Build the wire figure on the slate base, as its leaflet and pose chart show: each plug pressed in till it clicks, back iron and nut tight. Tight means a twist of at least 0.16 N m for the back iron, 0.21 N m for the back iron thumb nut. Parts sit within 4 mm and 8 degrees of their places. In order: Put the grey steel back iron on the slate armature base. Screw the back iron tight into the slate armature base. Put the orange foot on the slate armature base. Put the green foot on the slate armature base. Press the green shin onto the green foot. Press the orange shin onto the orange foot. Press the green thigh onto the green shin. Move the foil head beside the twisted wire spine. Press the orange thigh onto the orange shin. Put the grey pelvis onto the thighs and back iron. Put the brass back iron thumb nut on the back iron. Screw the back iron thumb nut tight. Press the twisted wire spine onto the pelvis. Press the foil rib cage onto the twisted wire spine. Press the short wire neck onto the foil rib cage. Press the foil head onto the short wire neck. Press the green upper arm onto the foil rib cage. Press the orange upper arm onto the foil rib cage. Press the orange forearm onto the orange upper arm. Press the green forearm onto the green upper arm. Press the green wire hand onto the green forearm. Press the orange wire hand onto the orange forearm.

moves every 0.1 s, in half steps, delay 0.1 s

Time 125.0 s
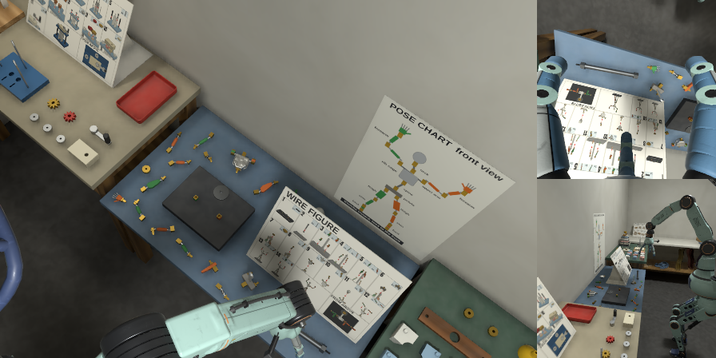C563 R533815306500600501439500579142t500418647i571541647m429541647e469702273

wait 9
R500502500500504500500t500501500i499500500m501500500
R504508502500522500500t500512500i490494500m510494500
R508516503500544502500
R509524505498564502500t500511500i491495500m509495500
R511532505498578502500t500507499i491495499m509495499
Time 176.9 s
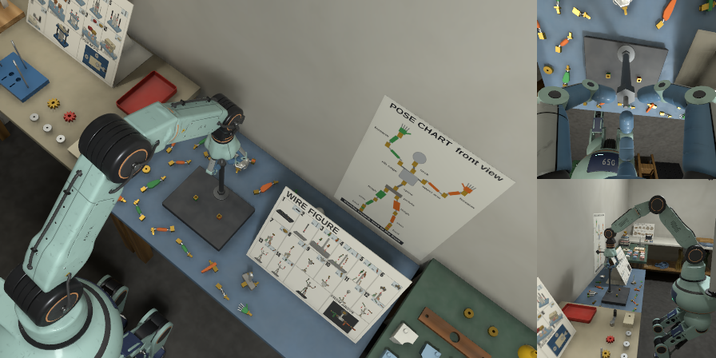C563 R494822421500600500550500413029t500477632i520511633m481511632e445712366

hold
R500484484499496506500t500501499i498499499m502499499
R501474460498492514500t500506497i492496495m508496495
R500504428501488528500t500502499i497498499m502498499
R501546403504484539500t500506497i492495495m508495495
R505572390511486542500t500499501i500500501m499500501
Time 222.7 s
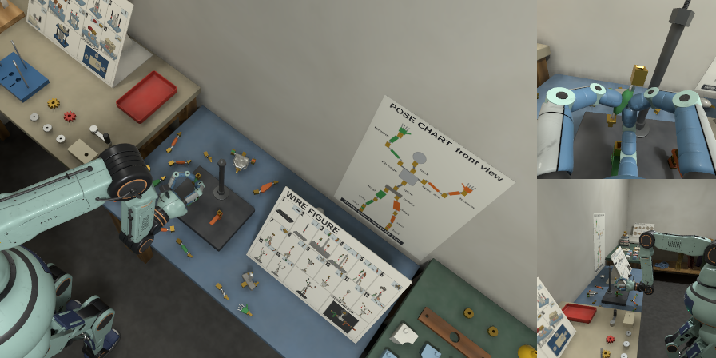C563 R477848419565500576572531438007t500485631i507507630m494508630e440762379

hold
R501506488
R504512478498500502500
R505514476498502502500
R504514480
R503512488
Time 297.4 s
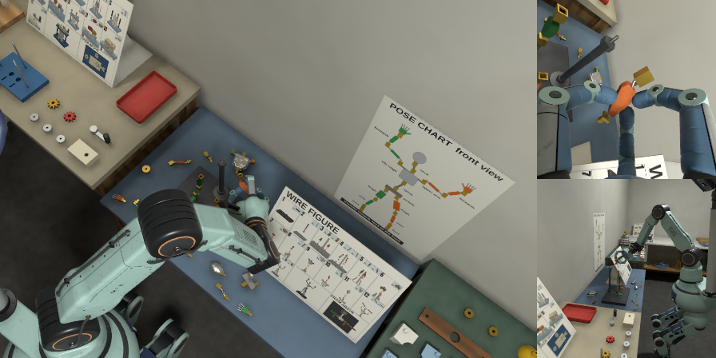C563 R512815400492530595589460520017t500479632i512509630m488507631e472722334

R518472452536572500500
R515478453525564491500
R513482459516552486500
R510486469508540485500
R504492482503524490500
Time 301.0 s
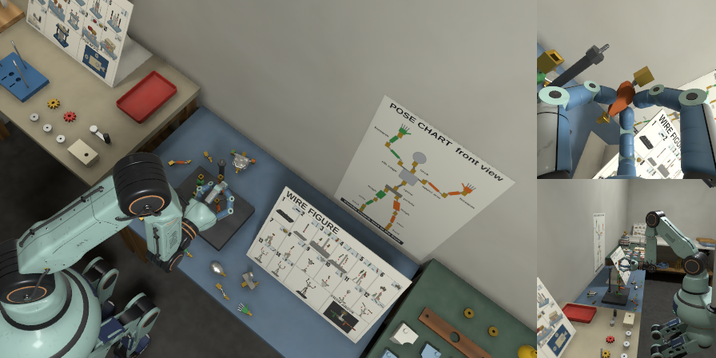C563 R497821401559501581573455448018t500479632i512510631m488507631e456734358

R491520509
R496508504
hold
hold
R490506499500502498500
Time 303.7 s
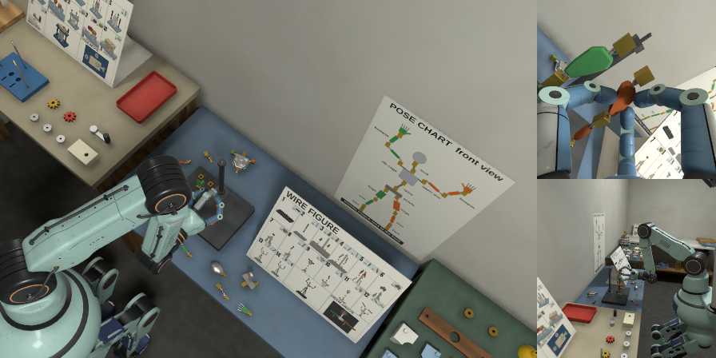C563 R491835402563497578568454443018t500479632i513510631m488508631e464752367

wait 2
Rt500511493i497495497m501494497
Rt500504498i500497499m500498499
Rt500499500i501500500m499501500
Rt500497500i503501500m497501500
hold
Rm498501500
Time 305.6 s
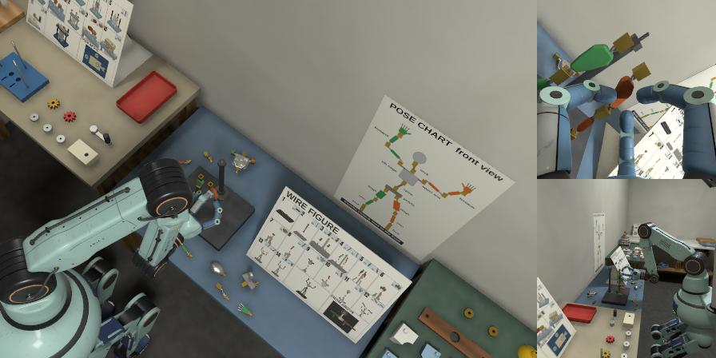C563 R488835398563499577569454443030t500477633i520512633m480512633e465752364

R506526428486508515500t500467513i528516513m472516513
R534542415479512524500t500467512i528516511m472516511
R551550405473516527500i520512504m480511504
R557552402471518529500m489506501
R560552400470518531500
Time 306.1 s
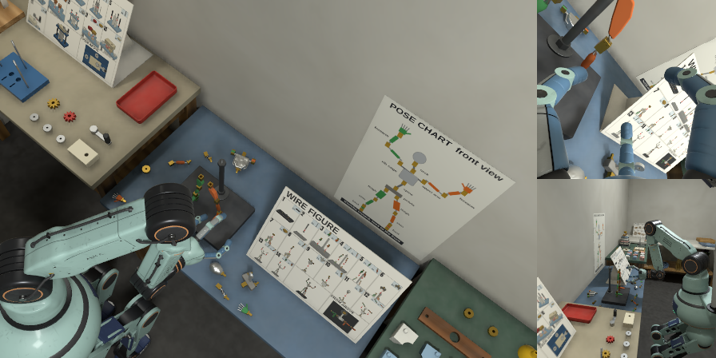C563 R496847374569526567571457444107t500438647i553531647m447531647e468746345

R559550402471516529500
R554544412471514525500
R549536423473512521500
R541528438478510516500
R532522453483508512500
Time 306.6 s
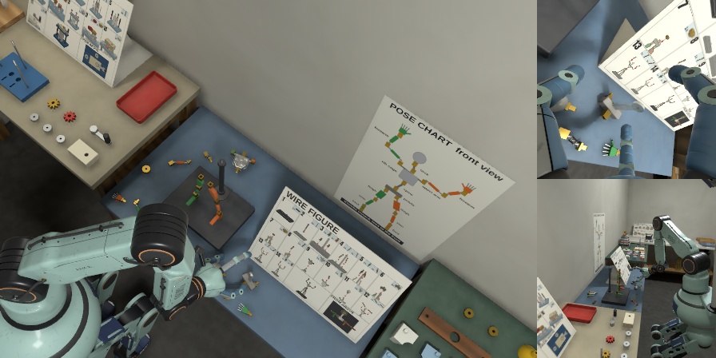C563 R509858352568553551573460445110t500437647i554532647m446531647e466740334

R519512476489504507500
hold
hold
R498500500
Rt500514500i506503500m509495500
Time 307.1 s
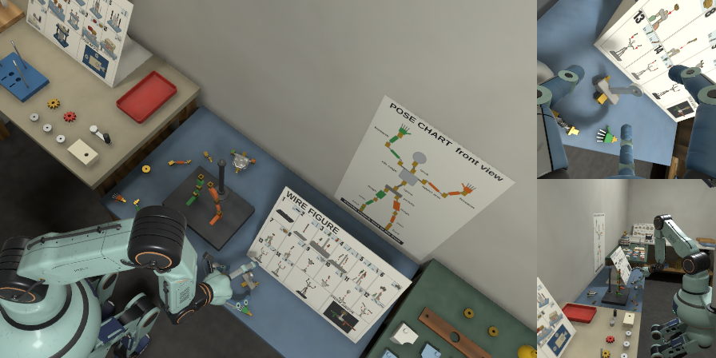C563 R513861348567559546573459445110t500437647i554532647m446531647e465738332

Rt500519500i508504499m512493501
Ri508504499m512493501
Ri507504499m511494500
Rt500504499i505503499
Rt500501499i505503499
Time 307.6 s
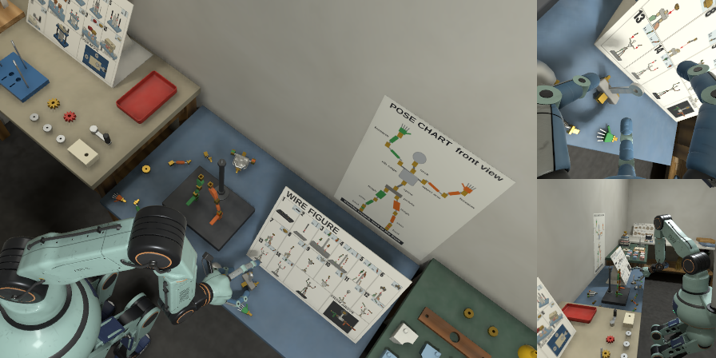C563 R512861348567559546573459445094t500456647i563537646m459523647e465738332

Rt500501500i505503499
hold
Ri504502500
Ri504502499
Ri504502499
Ri504502499
Ri504502499
R502502500i504502499
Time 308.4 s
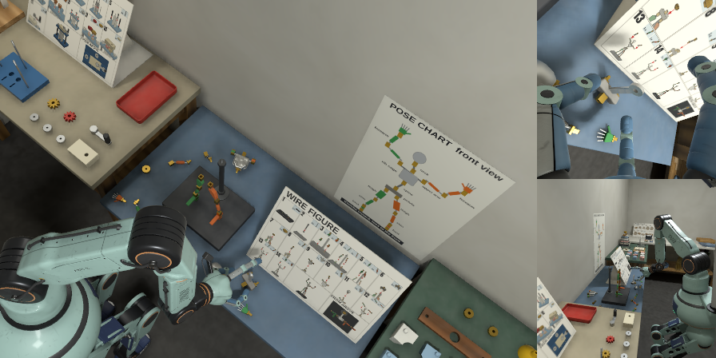C563 R512861348567559546573459445099t500457647i574543644m462522647e465738332

R510516503500502500500i504502499
R518530504
R522538504
R522538504500502498500
R519536506
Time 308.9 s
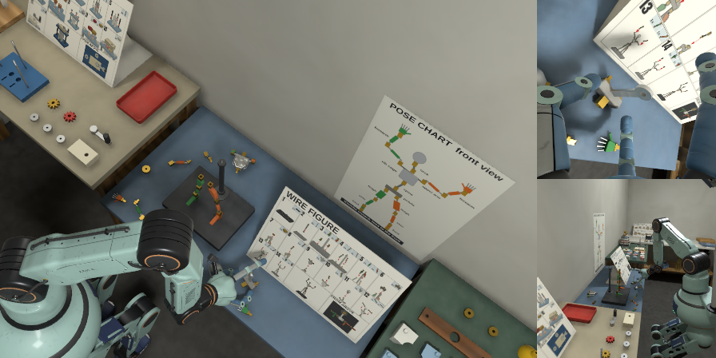C563 R516867348567558545573459445102t500457647i578545643m462522647e469744333

R515532508
R511524505
R507518505
hold
hold
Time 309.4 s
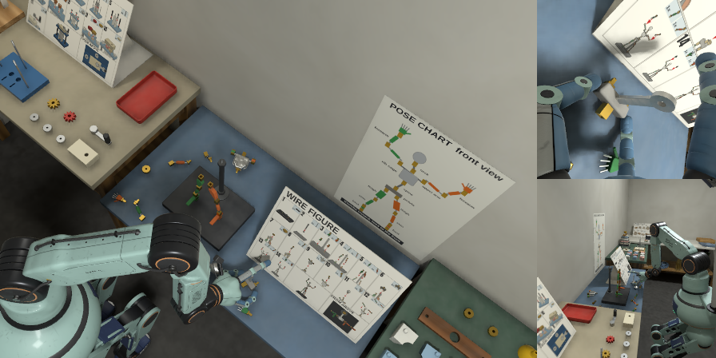C563 R520874350568558545572459444102t500457647i578545643m462522647e473752334

R500500500
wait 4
R502500498
hold
R500500500
hold
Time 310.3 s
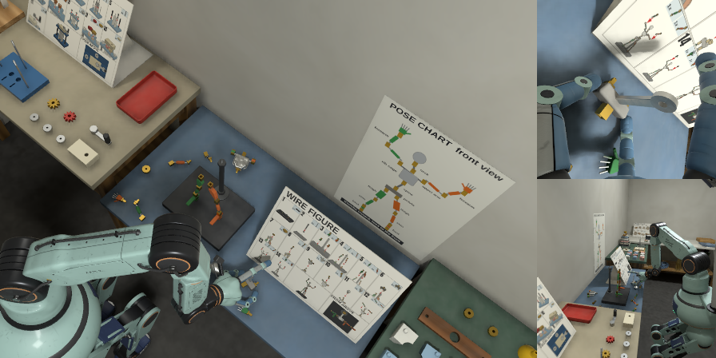C563 R520874350568558545572459444102t500457647i578545643m462522647e473752334

hold
R498500500
R496502502
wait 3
Rt500505500m505497500
hold
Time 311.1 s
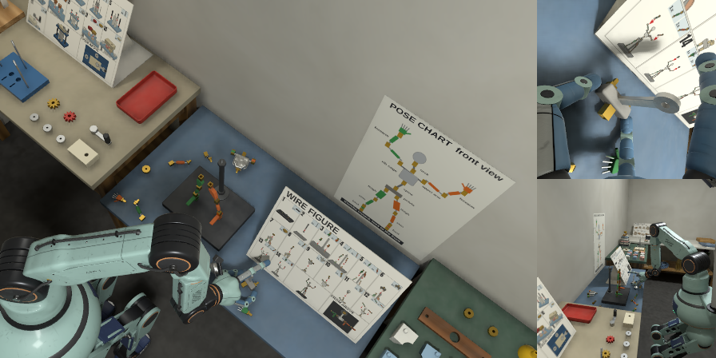C563 R519874350568558545572459444102t500457647i578545643m462522647e473752334

hold
hold
Rt500504499m503498499
Rt500507498m504497499
Rt500509497m506496498
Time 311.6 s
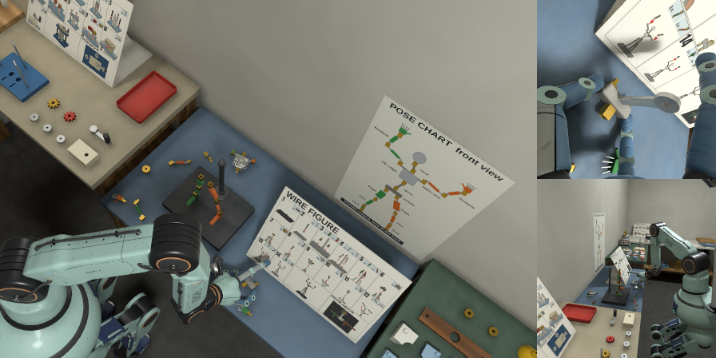C563 R519874350568558545572459444096t500462647i578545643m466520647e473752334

Rt500509497m506494498
Rm507492498
Rm507490498
hold
hold
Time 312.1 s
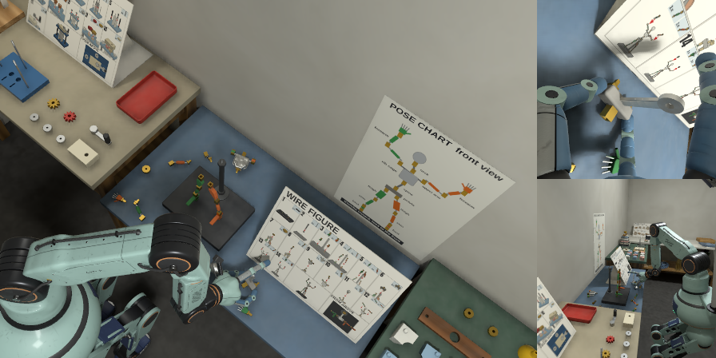C563 R519874350568558545572459444094t500465645i578545643m467521647e473752334

R500488500
R500476500
R500468500
R500466500
R500478500
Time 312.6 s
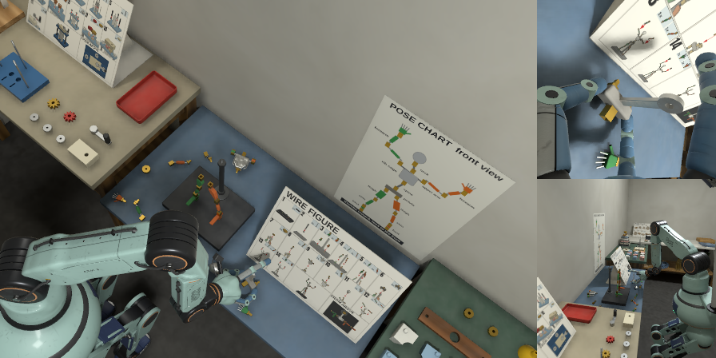C563 R519870350568558545572459444094t500465645i578545643m466520647e471748335

hold
hold
R501482506508498503500
R500462514517494506500
R497450530535484514500
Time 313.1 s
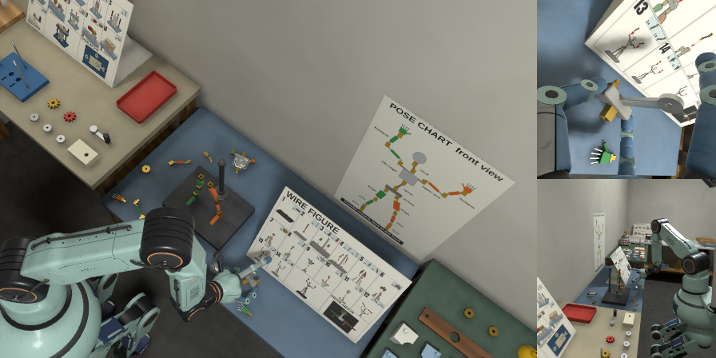C563 R520866351567557546572461443094t500465645i578545643m466520647e469744334

R491444543552474524500
R484440551556464535500
R480436552551454544500
R476432552537444550500
R474432551518438554500
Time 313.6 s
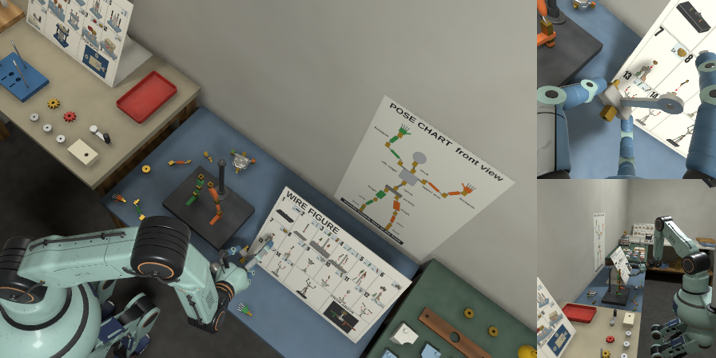C563 R515848365531543585592509462094t500465645i578545643m466520647e467741327

R472432551496436554500
R472434551476436550500
R474436551457440543500
R476438554444446536500
R473440557433454525500
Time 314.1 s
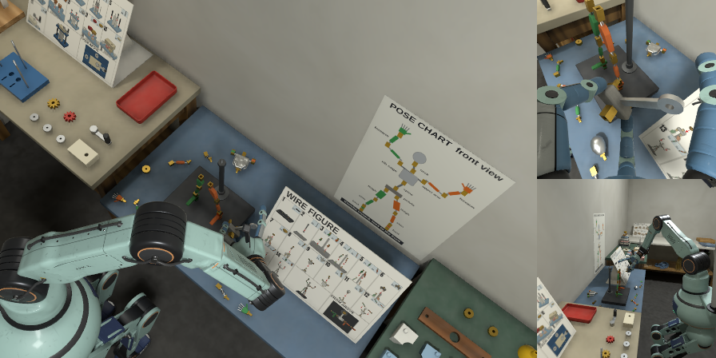C563 R506832377467553578588548504094t500465645i578545643m466520647e465738337

R473442561424458511500
R472446565420464499500
R472450567419470491500
R468454569420476481500
R464460570423478473500
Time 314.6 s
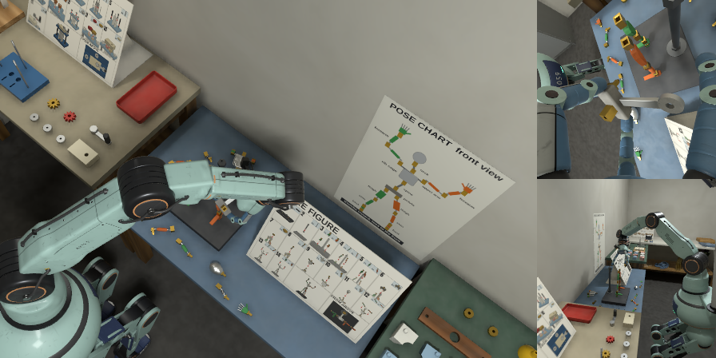C563 R498818391444582513582557495094t500465645i578545643m466520647e457735359

R462468566433480470500
R465478558445484472500
R471496543464490480500
R477512528483496488500
R486512513494498495500
